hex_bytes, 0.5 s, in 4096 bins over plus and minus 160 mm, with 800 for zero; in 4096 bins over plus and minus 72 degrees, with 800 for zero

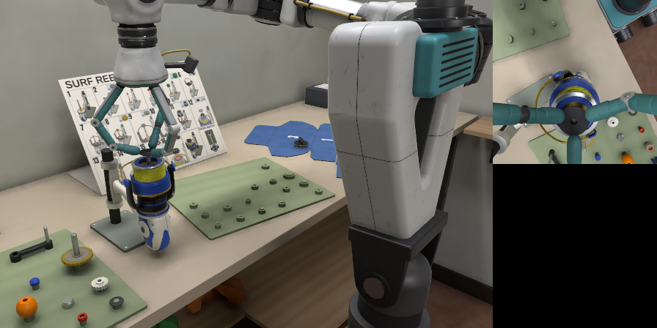R -169 301 702, 0 100 1, -24 0 -97, 25, tips 0 -19 166, 17 9 167, -17 9 167. Camera 486, 0 39 92, 100 -1 0

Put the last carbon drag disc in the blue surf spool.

7FE80387A800800800F0B800800800800800800800800800
